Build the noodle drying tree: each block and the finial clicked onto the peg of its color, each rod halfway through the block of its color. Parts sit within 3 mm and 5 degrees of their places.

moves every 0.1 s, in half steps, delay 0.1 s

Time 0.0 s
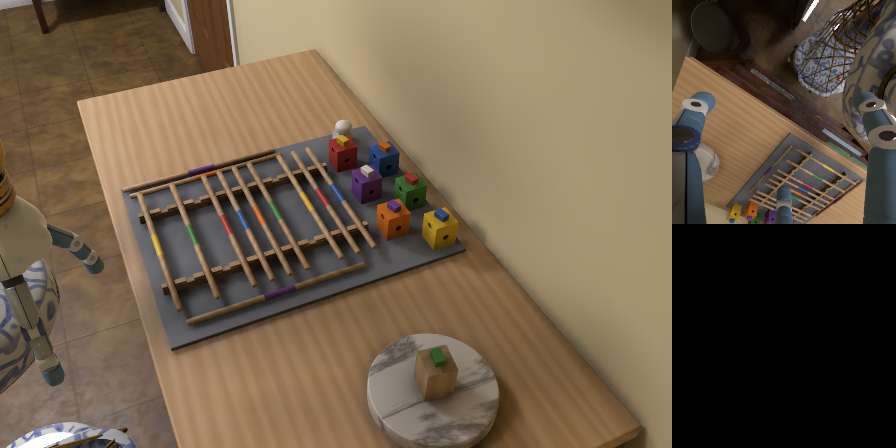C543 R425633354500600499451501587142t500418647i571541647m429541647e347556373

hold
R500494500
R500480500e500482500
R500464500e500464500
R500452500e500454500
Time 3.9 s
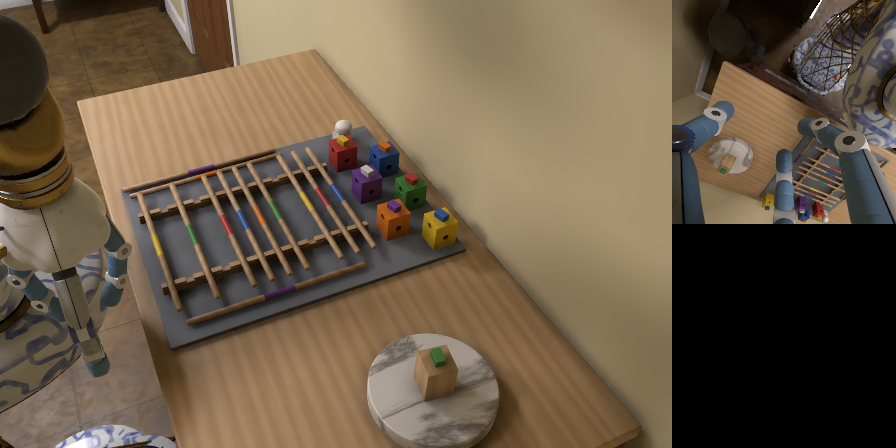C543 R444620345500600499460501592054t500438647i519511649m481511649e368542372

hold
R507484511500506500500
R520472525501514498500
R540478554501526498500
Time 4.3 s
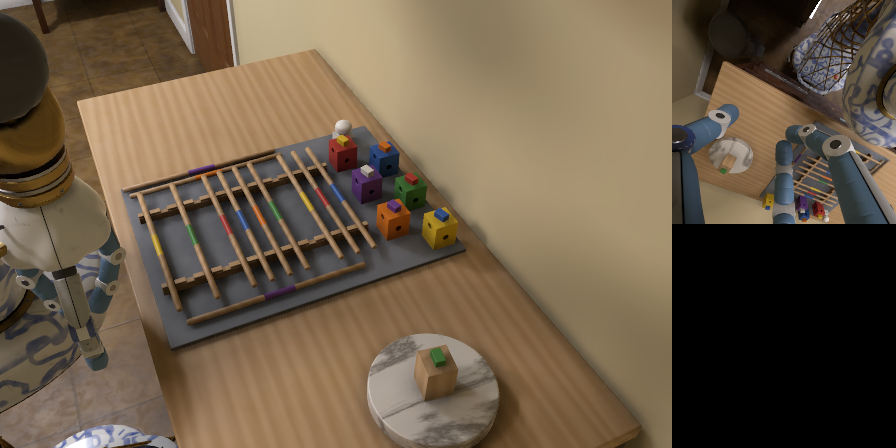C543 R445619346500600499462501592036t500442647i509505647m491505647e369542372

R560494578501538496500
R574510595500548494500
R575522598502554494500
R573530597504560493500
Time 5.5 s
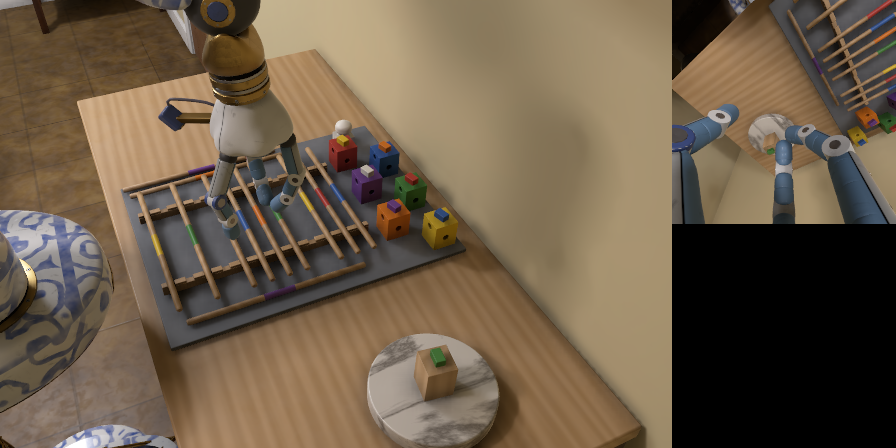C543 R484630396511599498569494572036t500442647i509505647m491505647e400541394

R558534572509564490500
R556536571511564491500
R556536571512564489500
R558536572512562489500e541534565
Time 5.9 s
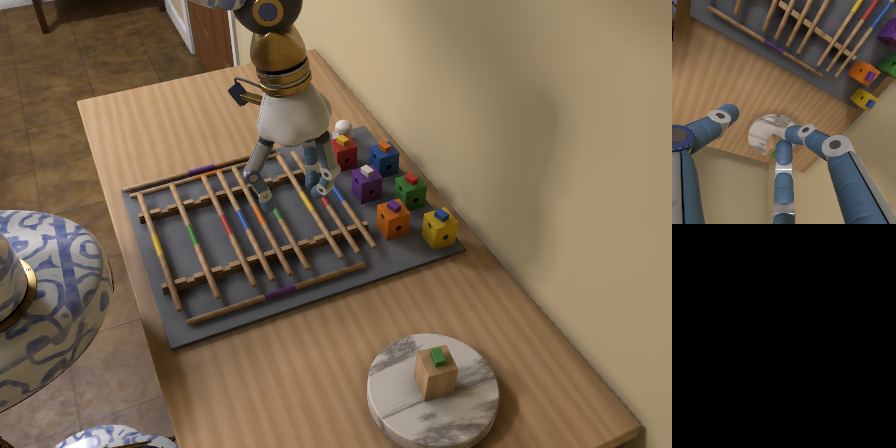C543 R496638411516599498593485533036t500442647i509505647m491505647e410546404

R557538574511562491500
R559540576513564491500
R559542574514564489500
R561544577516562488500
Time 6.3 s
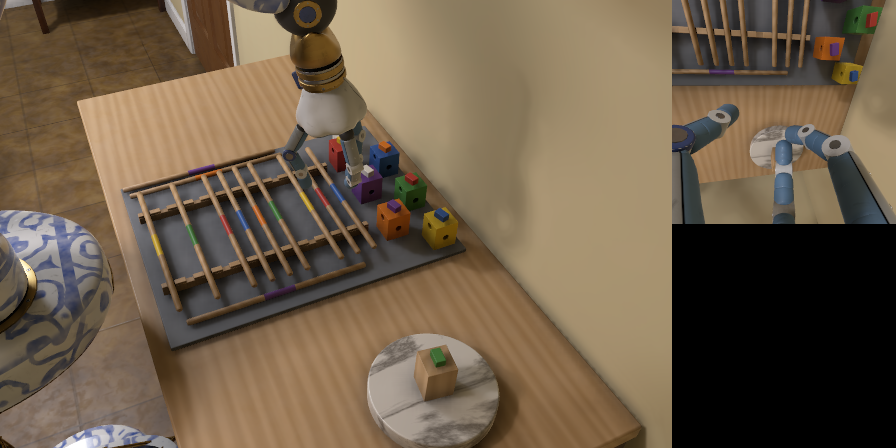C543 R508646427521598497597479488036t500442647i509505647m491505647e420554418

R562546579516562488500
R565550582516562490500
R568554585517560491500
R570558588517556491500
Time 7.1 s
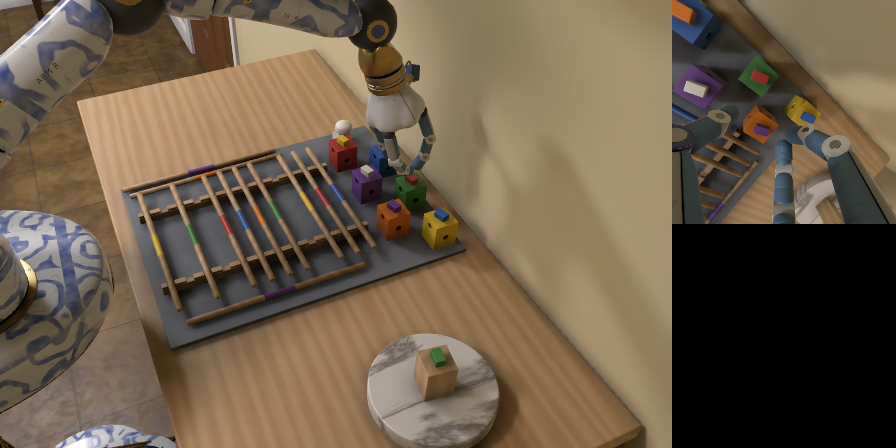C543 R534668461529595496552480417036t500442647i509505647m491505647e439589441

R517536520506512495500
R508518507
hold
hold
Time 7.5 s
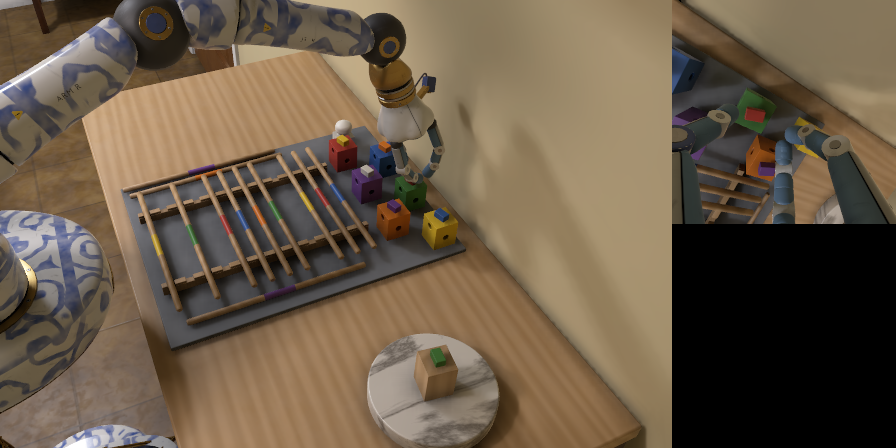C543 R538676466531595496542482411036t500442647i509505647m491505647e443600442

hold
R500500500
hold
R499508502500502500500
R496522507502506499500
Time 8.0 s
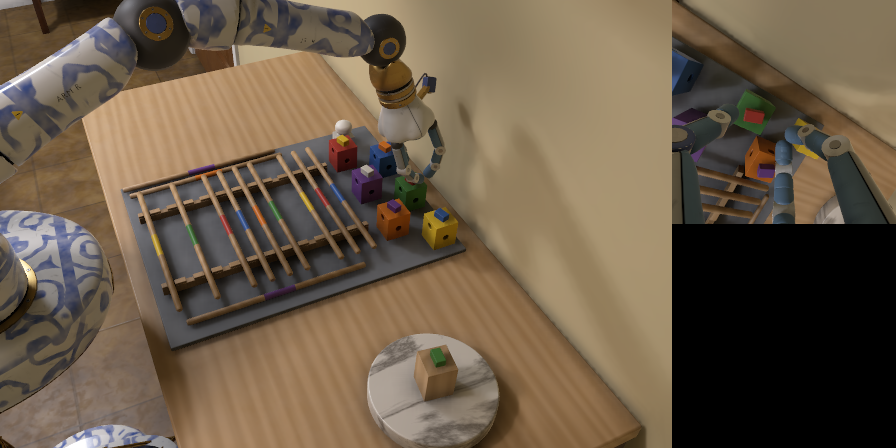C543 R539676466532595496542482411036t500442647i509505647m491505647e443600442

R495536509502506499500
R498544508500504500500
R499542504
R500534500
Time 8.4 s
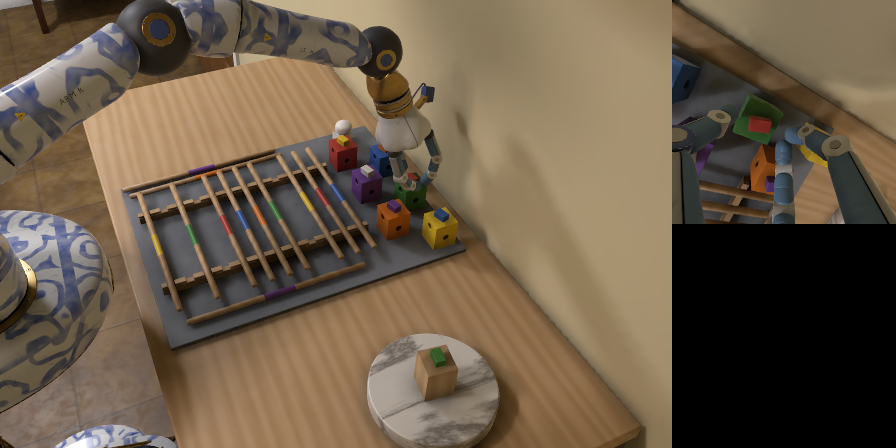C543 R538683468532595496539483410036t500442647i509505647m491505647e443603443

R500520500
R500508500
hold
hold
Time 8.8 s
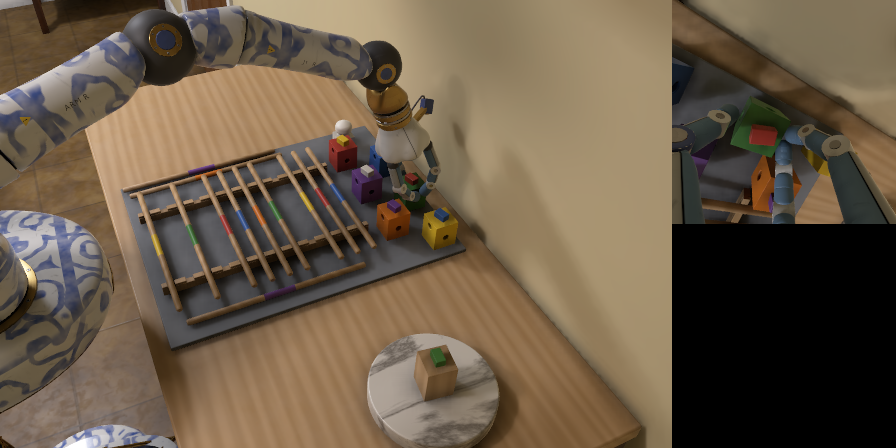C543 R538688468532595496539483410036t500442647i509505647m491505647e444606444

Rt500512500i498499500m502499500
Rt500510501
Rt500503502
Rt500504502i498499499m501499499
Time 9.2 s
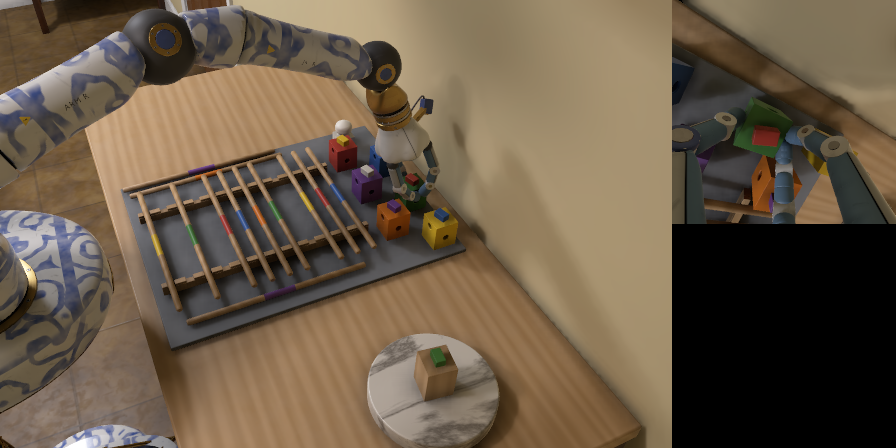C543 R538688468532595496539483410030t500449647i508505648m492505647e444606444

Rt500504502i498497498m502498498
Rt500505502
Rt500505502i498496498m502497498
Ri498496498
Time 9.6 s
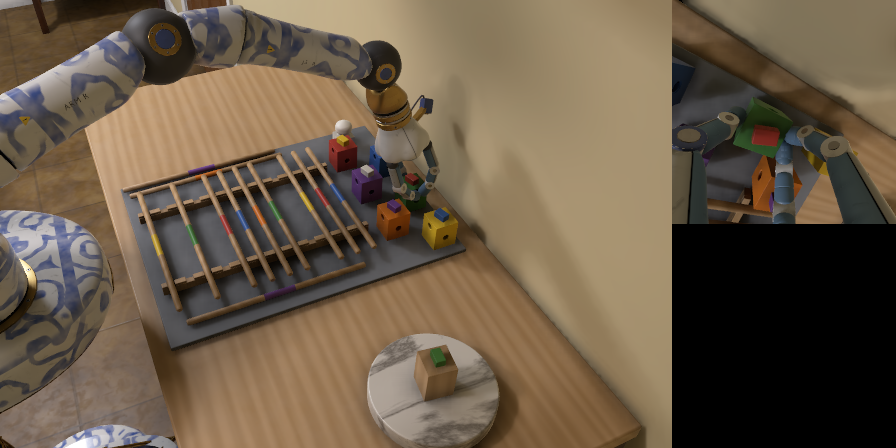C543 R538688468532595496539483410030t500449650i507505647m493505647e444606444

Rt500505502i498495498m502496498
hold
hold
hold
R501484498
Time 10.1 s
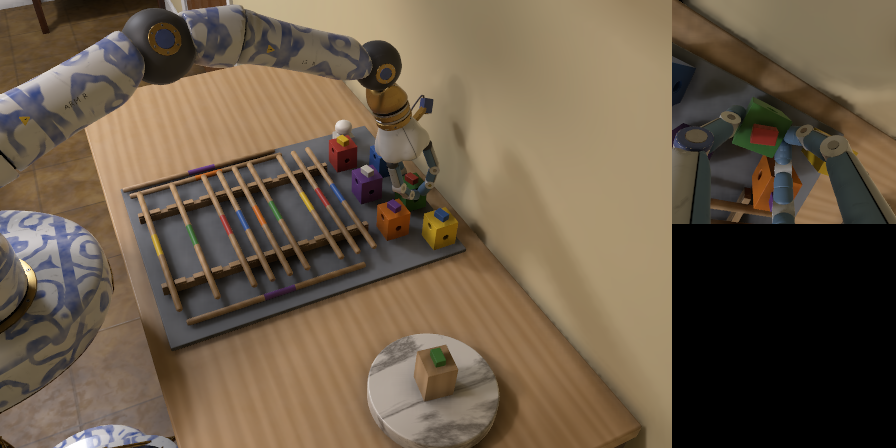C543 R538688468532595496539483410029t500448652i507503647m493503646e444606444

R501466498
R502446492
R505436483500502500500
R511428457
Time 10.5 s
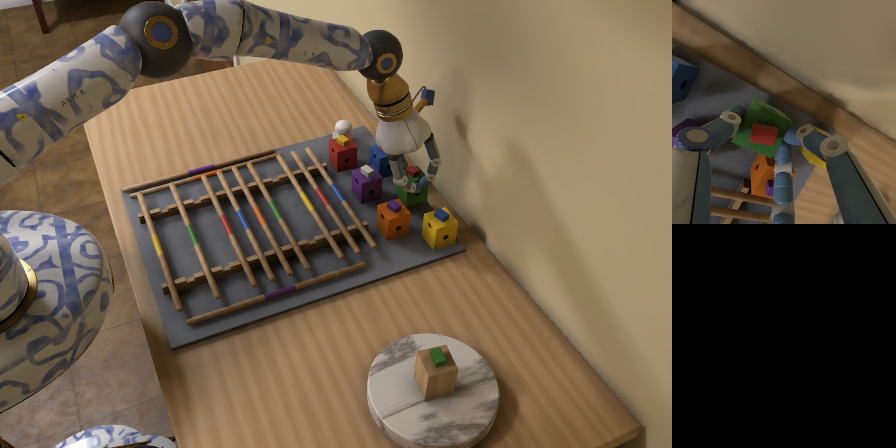C543 R538682467532595496539483410029t500448652i507503647m493503646e443602443

R515426427500504500500
R517432401500506500500
R517444386500506500500e501446463
R514456375500506500500e504450459
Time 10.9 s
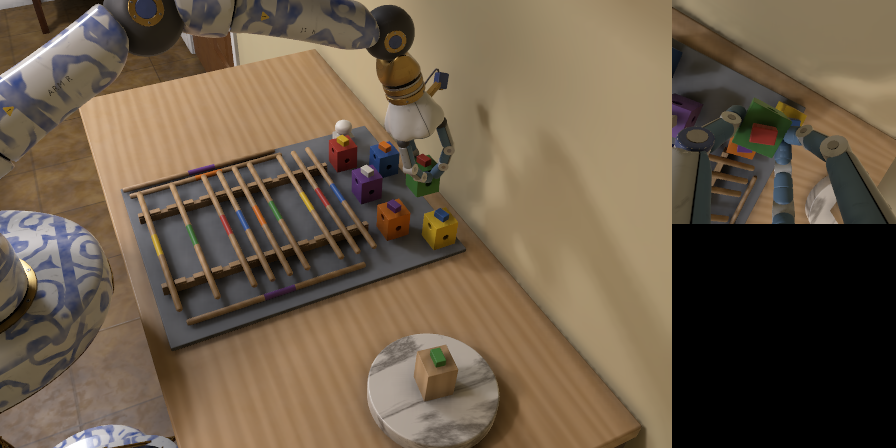C543 R541667454532595495537483408029t500448652i507503647m493503646e443591437

R511466372502506501500e506454454
R505474370502506501500
R502482369499508502500
R498488368499508502500
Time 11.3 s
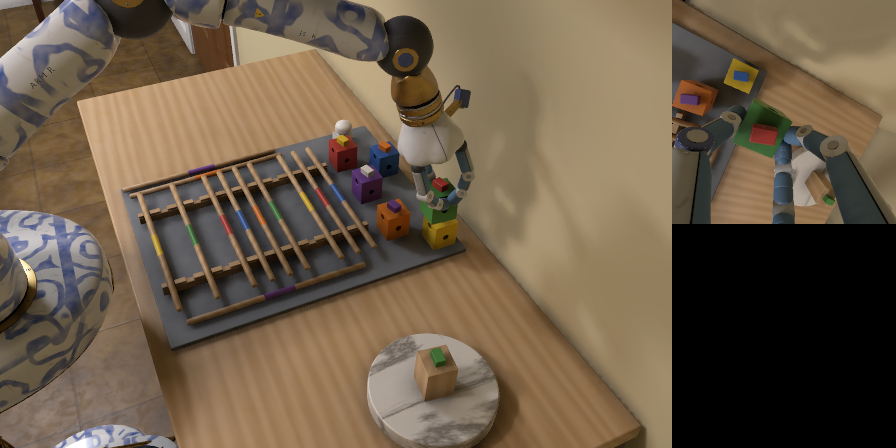C543 R543660427532595495533484407029t500448652i507503647m493503646e444581428

R495494369499508502500
R491498368500506500500
R487502369500506500500
R482508371500506500500
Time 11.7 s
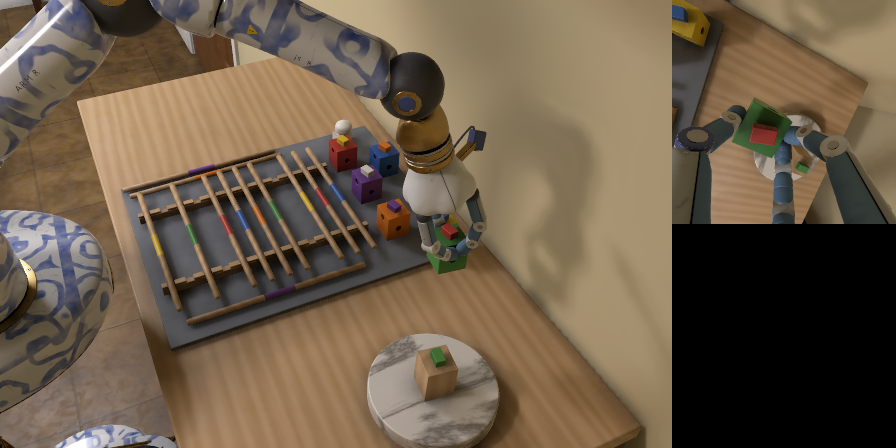C543 R542658399531595494528485405029t500448652i507503647m493503646e446575416

R479512375500506500500
R480516392
R482518413500504500500
R487520446
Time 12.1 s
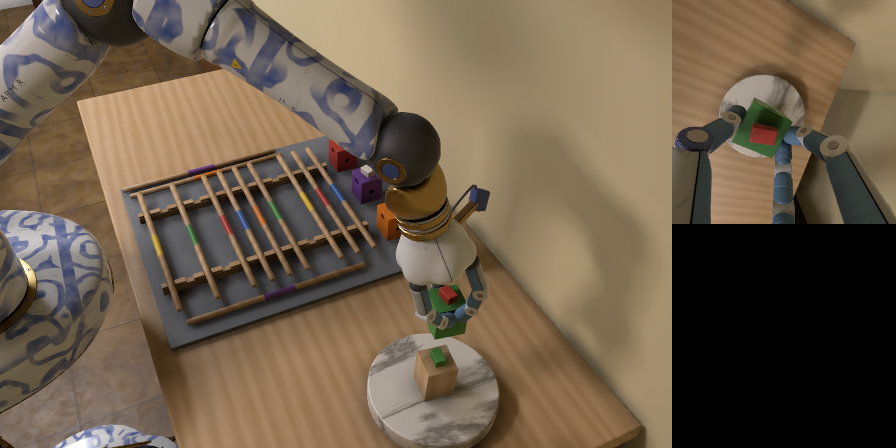C543 R538661374531595493525485404029t500448652i507503647m493503646e447571404

R491520474
R497514491
hold
hold
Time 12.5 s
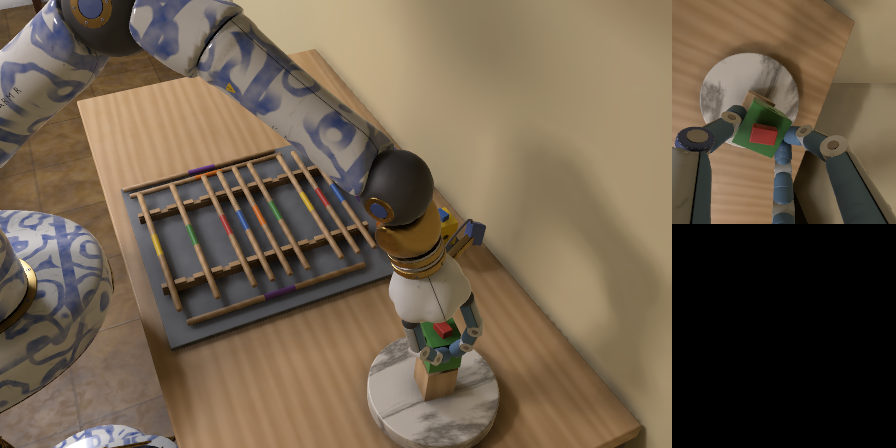C543 R536665366531595493524485404029t500448652i507503647m493503646e448572401

hold
R501498504504500501500
R502500507510498503500
R503500505511498503500
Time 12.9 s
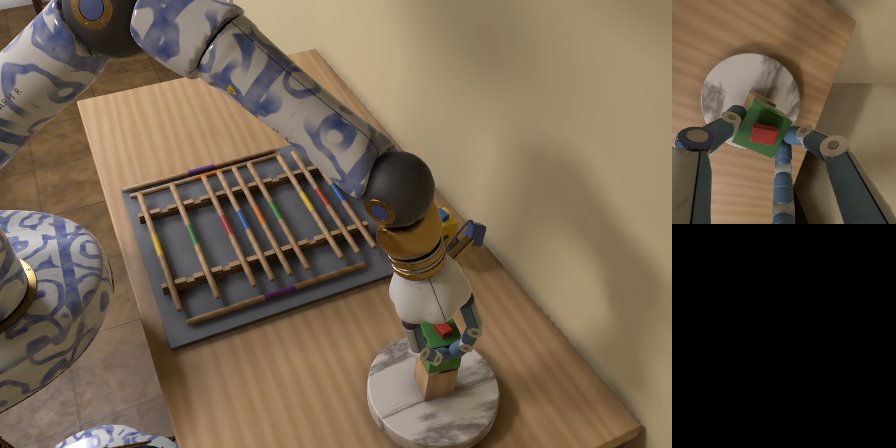C543 R536665367530595495524487404029t500448652i507503647m493503646e449572400

R503500505511498503500
hold
hold
hold
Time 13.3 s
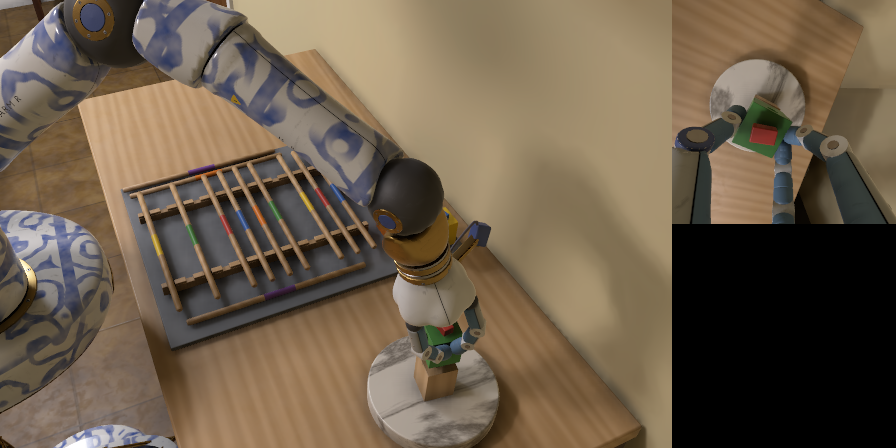C543 R536665368528596501525493403029t500448652i507503647m493503646e450573397

R498506499501498498500
R498512499499498498500
R498514499499500498500
R498514499
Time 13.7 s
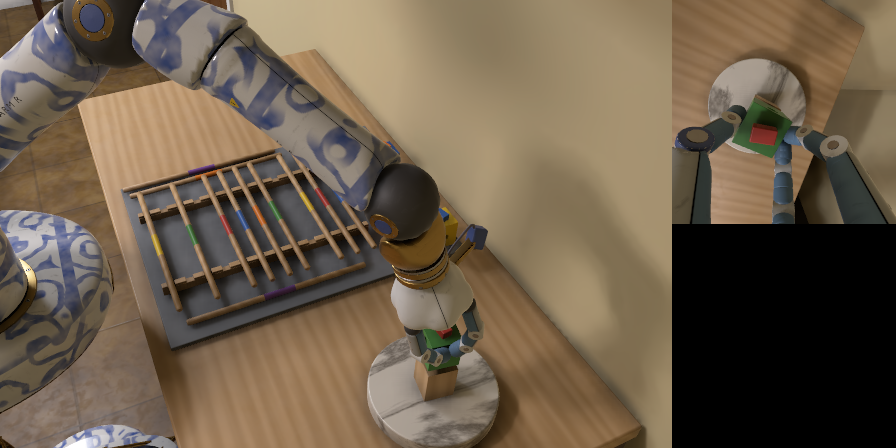C543 R536667367529596501526493404029t500448652i507503646m493503646e450573397

R498514499
R500514500
R500510500
hold
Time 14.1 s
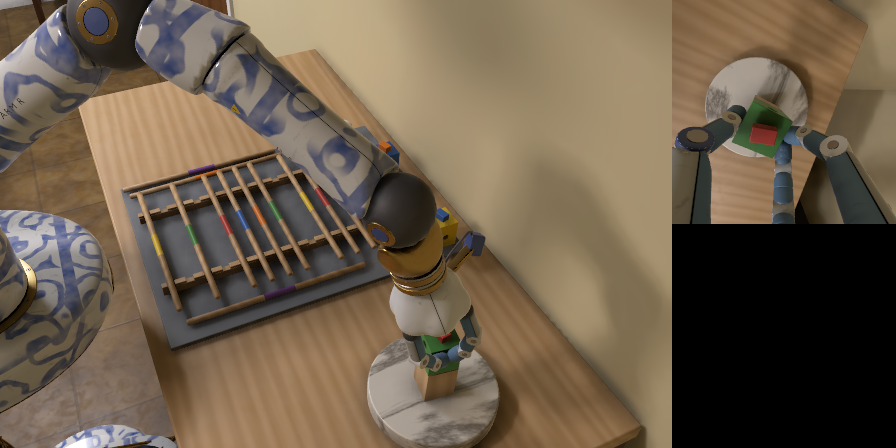C543 R536669368530595500525493404029t500448652i507503646m493503646e450573397

hold
hold
Rt500489499i503502500m497502500
Rt500487499
Rt500490499
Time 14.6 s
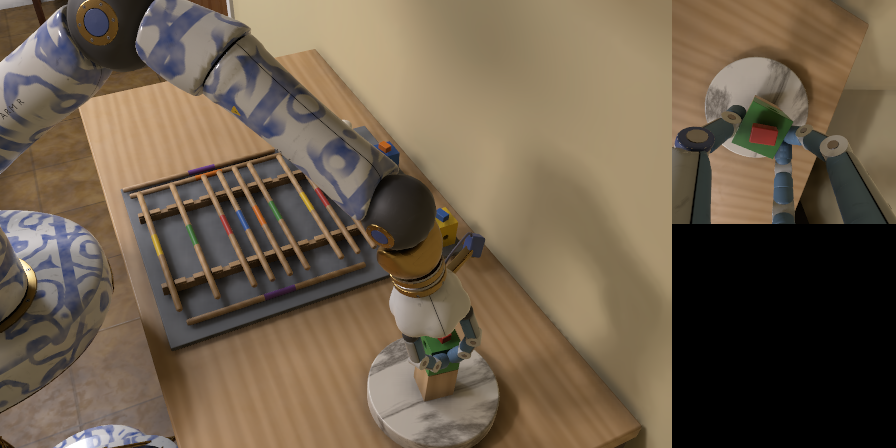C543 R536670367530595501525493403030t500447652i508503646m493503646e450574397

Rt500496498i503502500m497502500
Rt500497498i503502500m497502500
Rt500497498i503502500m497502500
Rt500498498i503502500m497502500
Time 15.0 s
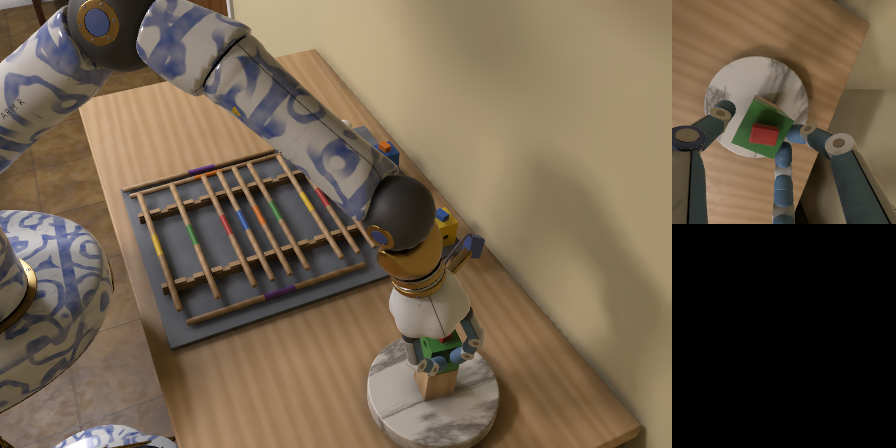C543 R536670367530596500525493404042t500437650i511505646m490505645e450574397

Rt500500499i503502500m497502500
Rt500502499i503502499m496503500
Rt500504499i503503500m496503501
Ri504503500m495503501
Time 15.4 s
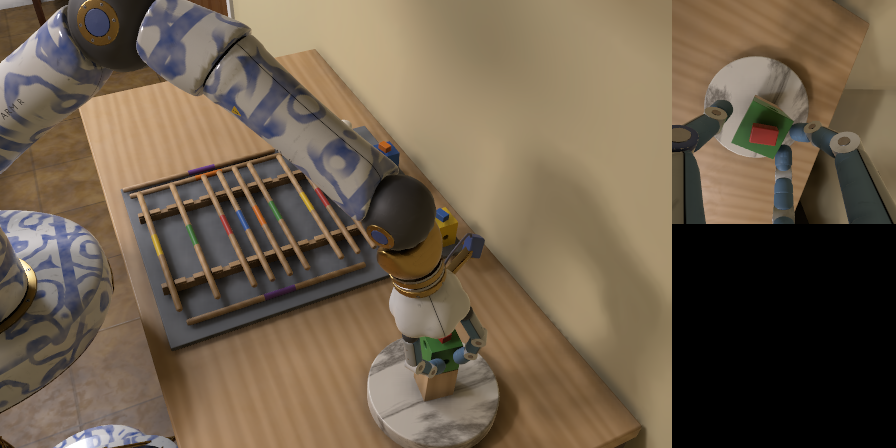C543 R536670367530596500525493404048t500435648i514507646m486508645e450574397

Rt500505499i505503501m495503501
R500496500t500520499i520512501m480511501
R500476500t500513499i524514500m476514500
R501454498t500503499i525515500m475515500
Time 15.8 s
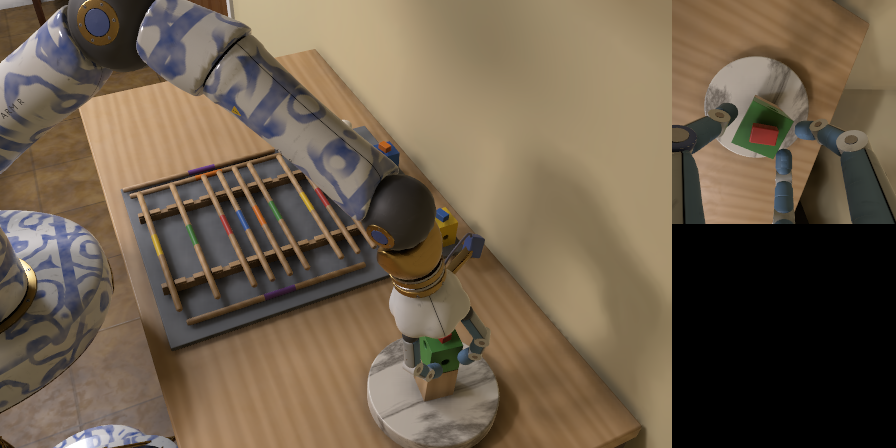C543 R536670367530596500525493404054t500444647i521512647m479512647e450574397

R503448489t500492499i518510499m482510499
R506458475498500499500i510506500
R510476466t500497500
R511492464e512512489
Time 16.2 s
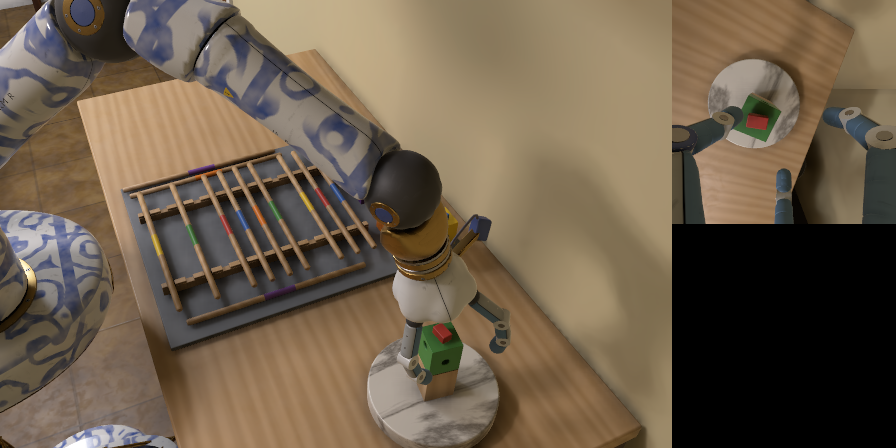C543 R537660365530595500525492404091t500445646i546527647m454526647e448571396

R507500475e510512495
Re502504499
hold
hold
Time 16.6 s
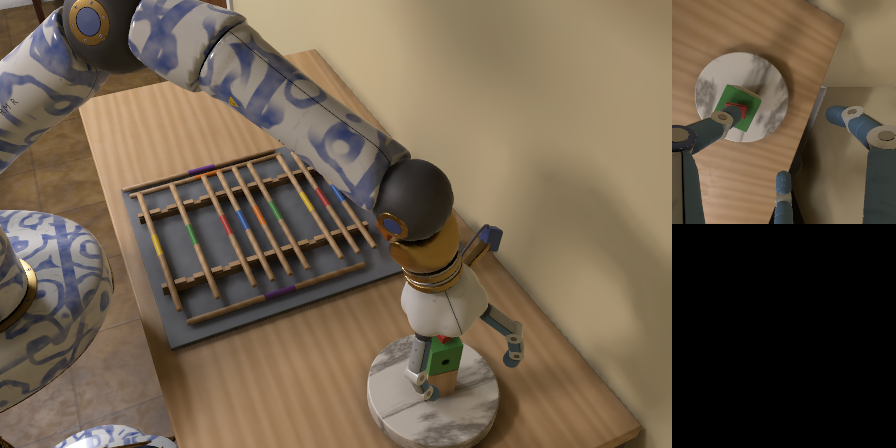C543 R538660360530595500525492404094t500445646i548528647m452527646e450573394

R499508502
R499516502
R499518502
R500516500
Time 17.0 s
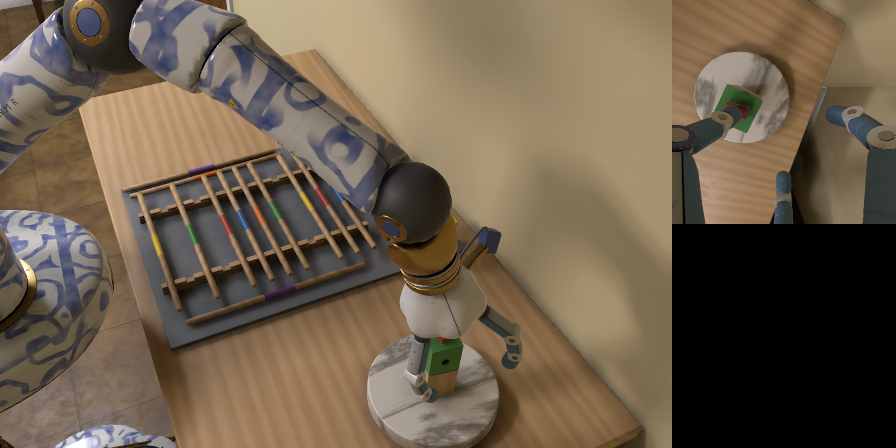C543 R538661360530595500525492404094t500445646i548528647m452527646e450573394

R502522501
R504524499
Rt500499501
R502522501494500500500
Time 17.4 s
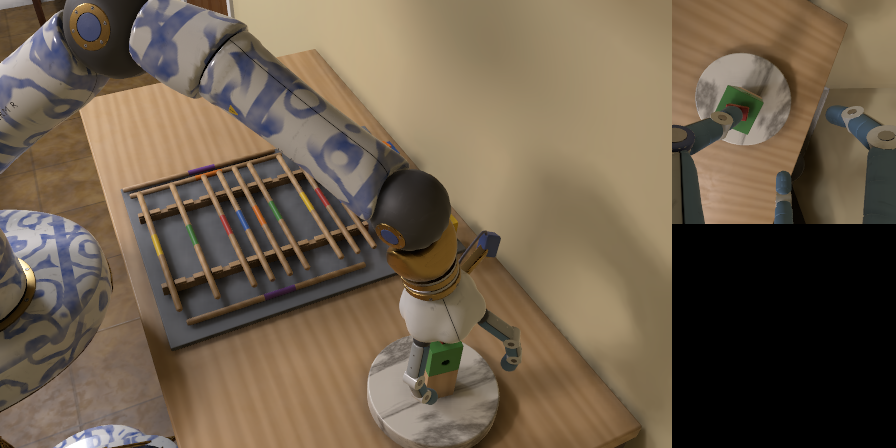C543 R538662360530595502525494403093t500445646i548528647m452527646e451574393

hold
Rt500499502
Rt500498502
R502516501
R502512501
R502506501
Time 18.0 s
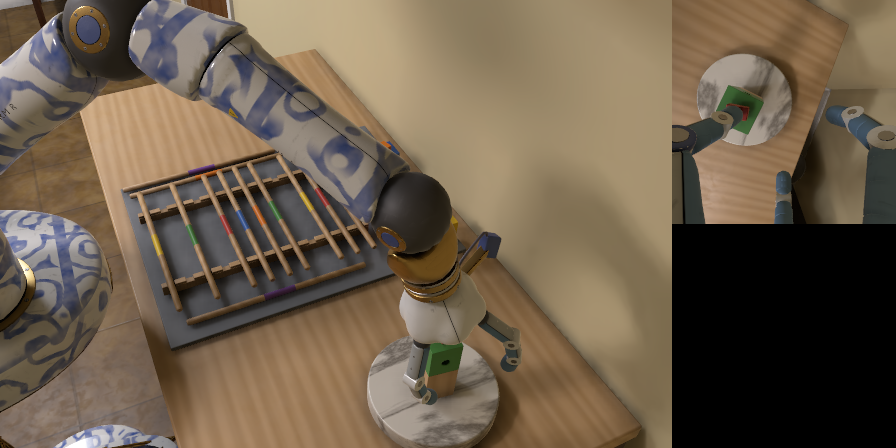C543 R538662360530595503525495403093t500446647i548528647m452527646e451574392

R500500500t500498501
R500492500
R500486500t500498500
R500486500
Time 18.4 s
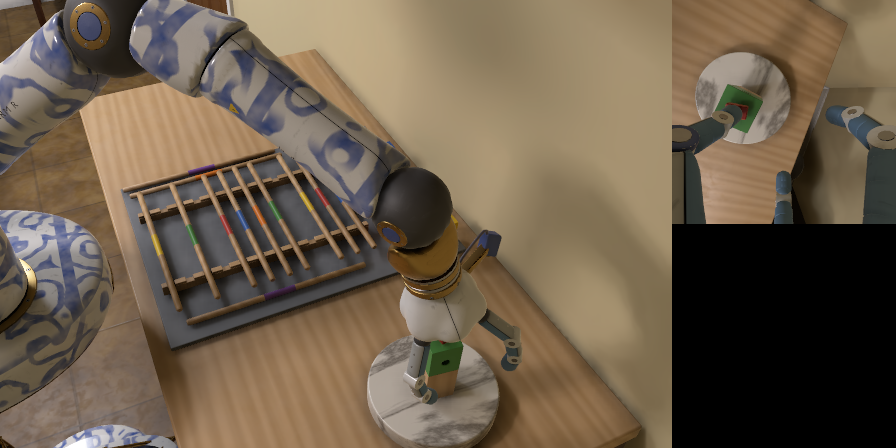C543 R538661360530595501525493404094t500444648i548528647m452527646e450573393

Rt500501499
hold
hold
R495482511498496501500t500505500i496497500m506497501
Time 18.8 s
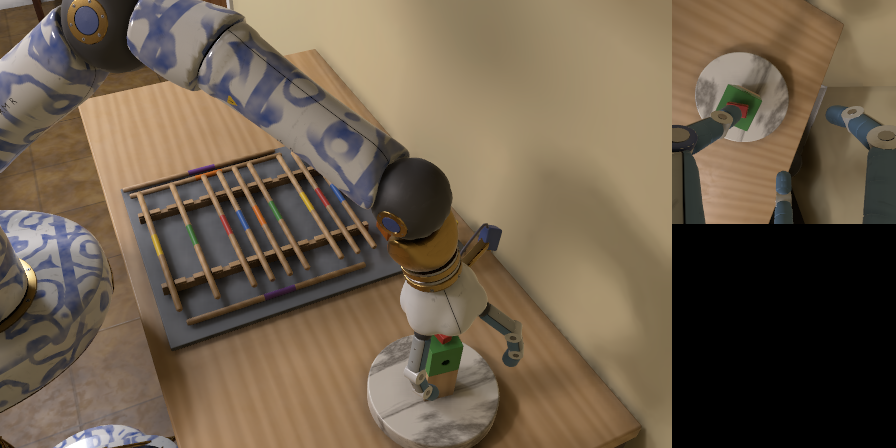C543 R538659360530595499525491404094t500444647i548528647m452527646e450572394

R484466525495490503500t500510500i491495500m510494501
R464464558492480506500t500511500i490494500m511494500
R446476588491470508500t500511500i490494500m510494500
R438492609490460512500t500512500i490494500m511494500
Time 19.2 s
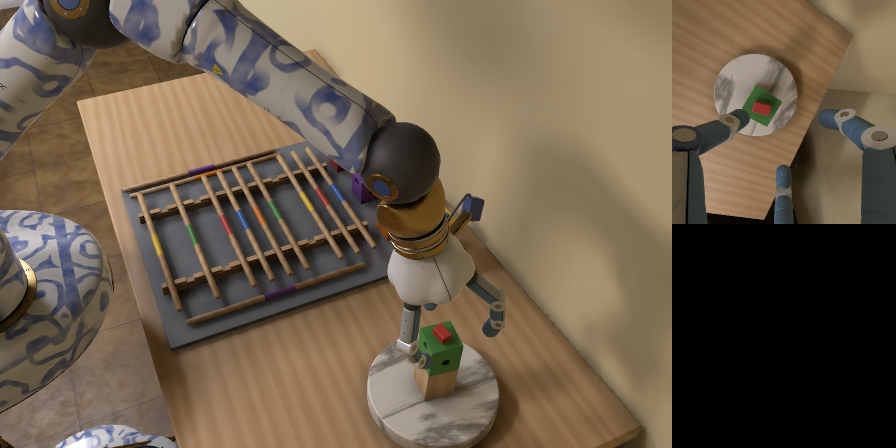C543 R533654368528596498535488407074t500454647i540523647m461522647e446568398

R433506613488454513500t500512500i489494500m511494500
R433516613487450515500t500512500i489494500m511494500
R433520613487446517500t500513500i489494500m511494500
R433526613489442517500t500513500i489494500m511494500
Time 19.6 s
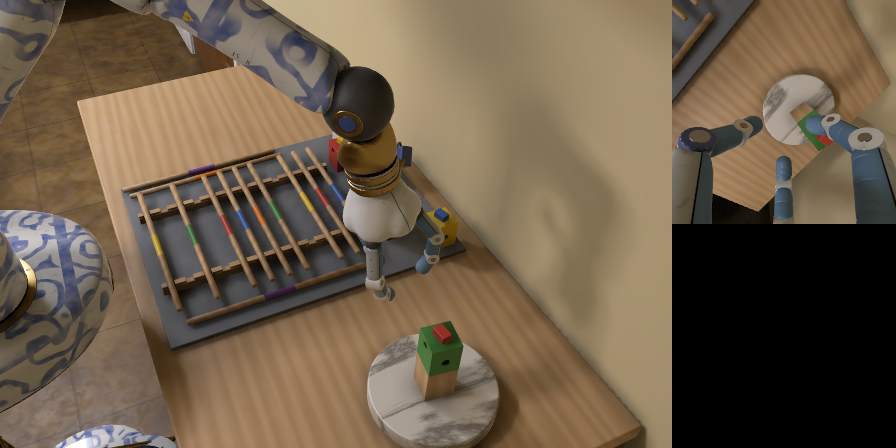C543 R519655392520598498565485425047t500469647i528516647m473515647e435560407

R433528612490440518500t500502499i497498499m503499499
R433530612492440519500t500505498i492495497m507496497
R436532610492440519500t500504500i496498500m504498500
R436536608494440519500t500504499i497498499m503498499
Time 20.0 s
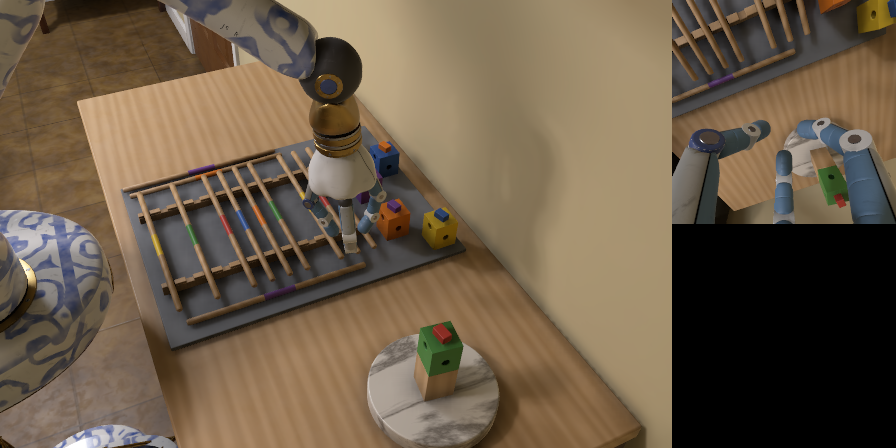C543 R507660412510599497589490456031t500476646i521512646m480512646e429558415

R434538608496440520500t500504499i495497498m505497498
R435540606499442518500t500499500i501500500m499500500e496520541
R436544608501446517500t500502500i497498500m503498500
R439548607504450516500t500499501i502501502m498501502
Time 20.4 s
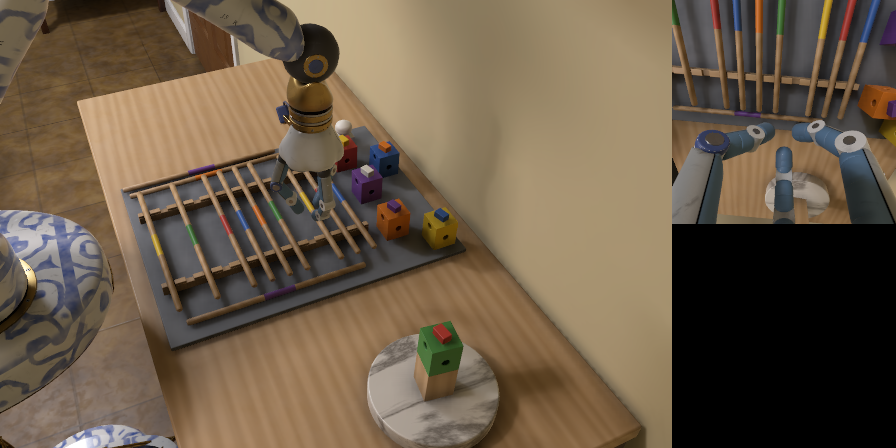C543 R491670438497600495600503503021t500480646i516509645m484509645e427561423

R441552601504456516500t500501500i499500500m501500500
R447556586503464511500t500504499i495497498m505497498
R457556573503472509500t500501500i499500500m501500500
R471548548502480507500t500503499i496498498m504497498
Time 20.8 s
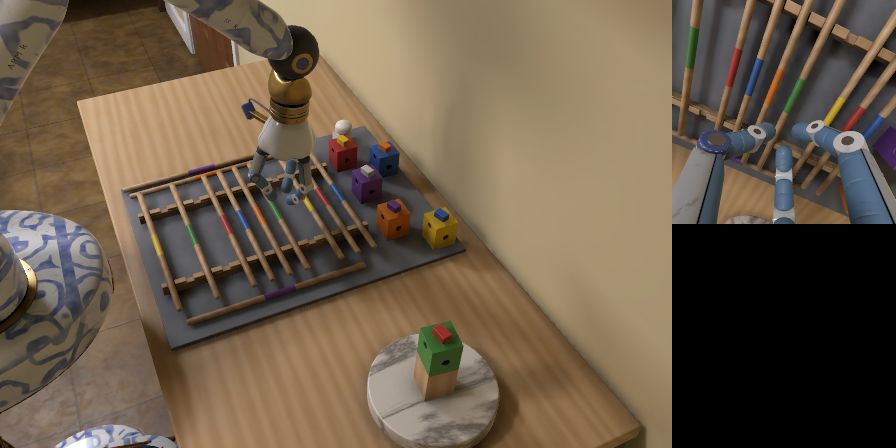C543 R479681458489599494594512532017t500483645i514508645m487508645e428568431

R486538525503488503500t500498501i503502502m496502502
R495522509
hold
R501498498500500500500
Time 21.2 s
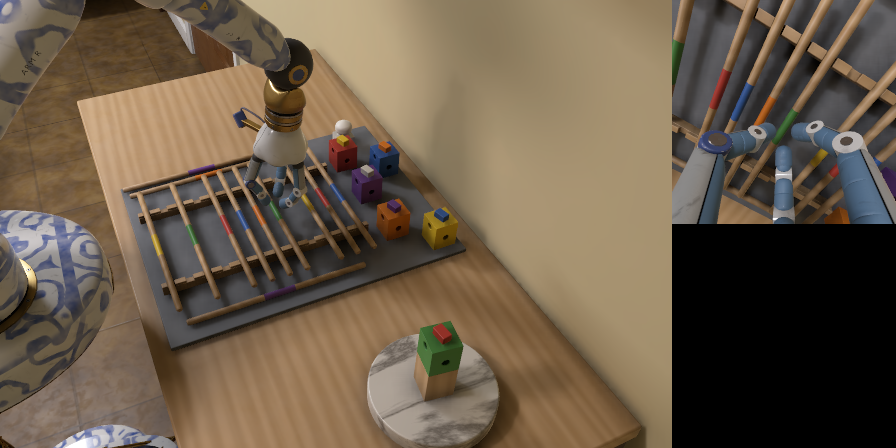C543 R477688463487599494591514540020t500482646i516509646m485509646e430573435

hold
hold
R500518500
R502534501
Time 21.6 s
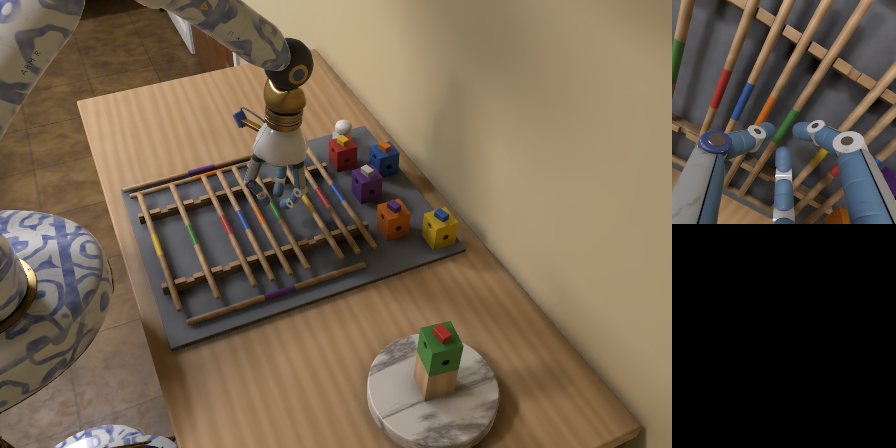C543 R477688463487599494591514540021t500481646i516509647m484509647e430573435

R502536501
R500526500
R500514500
hold
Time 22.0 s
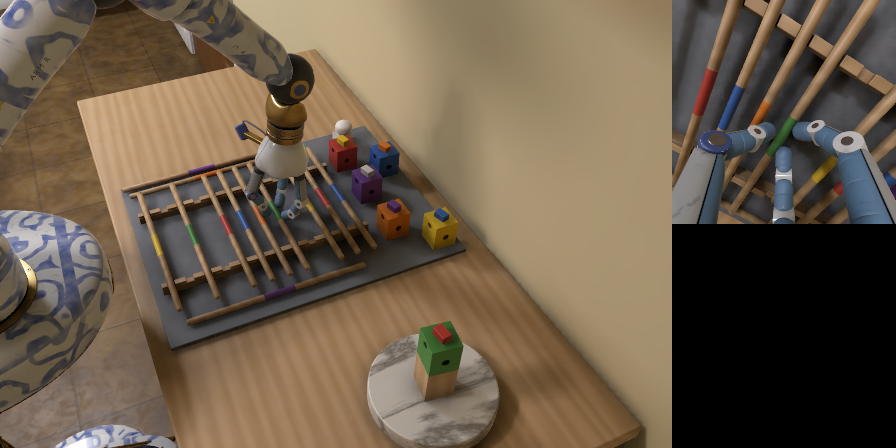C543 R477694463487599494591514540021t500481646i516510647m484509647e433576437

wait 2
Rt500503501i497498500m503498500
hold
Rt500503501
Rt500504500m502499500
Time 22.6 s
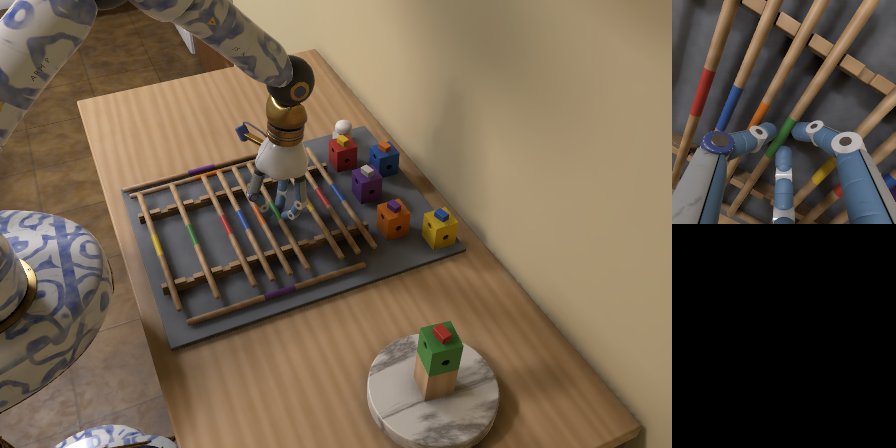C543 R477695463487599494591514540018t500483647i515509647m485509647e433577437

Rt500505499m503498499
Rt500505499i498498499m504498499
Rt500506499
Rt500507498i497497498m503496498
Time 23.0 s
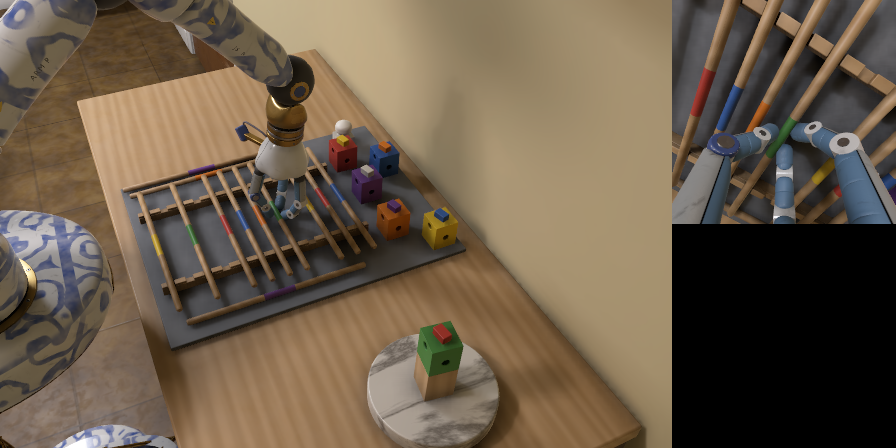C543 R477694463487599494591514540014t500486648i514508647m487508647e433577437

Rt500508497i497496498
Rt500509496m500495499
hold
hold
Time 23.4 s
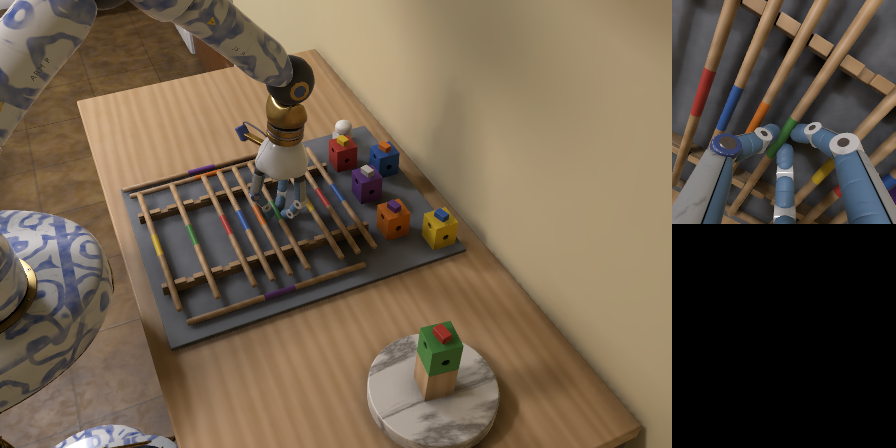C543 R477694463487599494591514540013t500487648i513509647m488508647e433577437

R501486498t500501499i500499500m500499500
R501470498
R503458497
R509456492
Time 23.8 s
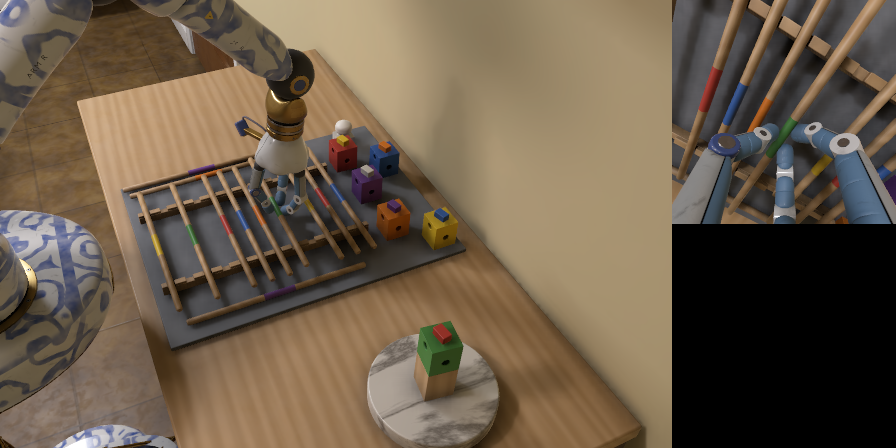C543 R477691463488599494591514540014t500486648i513509647m487509647e432575436

R527458479501502498500t500502499
R547460462501504496500i500499500
R571464444502506494500
R588468430502508492500
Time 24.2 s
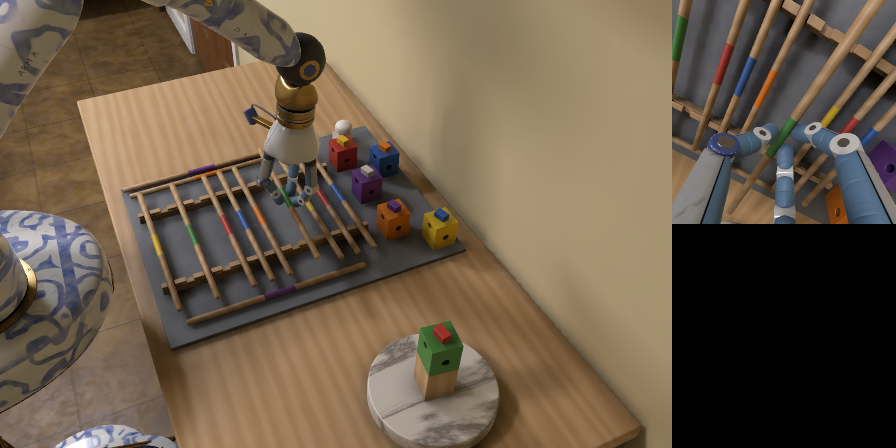C543 R484682457489599495592512538014t500486648i513509647m487509647e432571432

R594476422502510492500
R597482418503510490500
R598484417503510490500
R592486415503508490500
